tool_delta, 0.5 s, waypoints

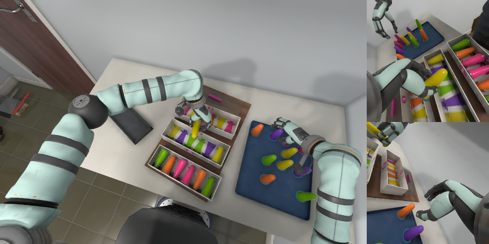R 314 585 223, -10 95 30, -32 -31 89, 38, tips 13 14 104, 17 64 105, 3 64 106. L 22 598 256, -36 92 -16, -92 -31 25, 23, tips 13 -21 104, 18 -56 106, 3 -58 105. Base. Camera 760, -4 91 42, 100 5 0

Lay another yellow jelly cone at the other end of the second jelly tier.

R424498566536500502501t500500500i500500500m500500500 L474583578461461523485t501489498i500508498m500503499 B500500500
